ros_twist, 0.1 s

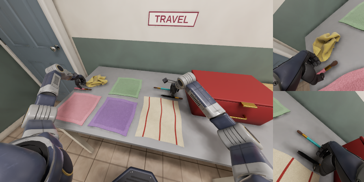R 665 -149 844, -1 0 -100, 100 -3 -1, 32, tips 15 24 124, 21 70 125, 4 70 125, -12 71 122, -27 73 109. L 609 587 843, 0 -1 -100, -100 -4 0, 32, tips 15 -24 124, 21 -70 125, 4 -71 125, -12 -71 122, -28 -73 109. Base. Head 12 43. Camera 116 18 1336, 72 15 -68, 20 -98 0

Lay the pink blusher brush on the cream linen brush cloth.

right_twist: {linear: {x: 0.002, y: 0.002, z: -0.050}, angular: {x: 0.00, y: 0.00, z: 0.00}}
right_gripper: {position: 0.032}
right_thumb: {thumb_x: 0.000, thumb_y: 0.000, thumb_z: 0.000}
right_index: {index_x: 0.000, index_y: 0.000, index_z: 0.000}
right_middle: {middle_x: 0.000, middle_y: 0.000, middle_z: 0.000}
right_ring: {ring_x: 0.000, ring_y: 0.000, ring_z: 0.000}
right_little: {little_x: 0.000, little_y: 0.000, little_z: 0.000}
left_twist: {linear: {x: 0.006, y: 0.028, z: -0.053}, angular: {x: 0.00, y: 0.00, z: 0.00}}
left_gripper: {position: 0.032}
left_thumb: {thumb_x: 0.000, thumb_y: 0.000, thumb_z: 0.000}
left_index: {index_x: 0.000, index_y: 0.000, index_z: 0.000}
left_middle: {middle_x: 0.000, middle_y: 0.000, middle_z: 0.000}
left_ring: {ring_x: 0.000, ring_y: 0.000, ring_z: 0.000}
left_little: {little_x: 0.000, little_y: 0.000, little_z: 0.000}
cmd_vel: {linear: {x: 0.000, y: 0.000}, angular: {z: 0.00}}
head: {pan: 0.00, tilt: 0.00}
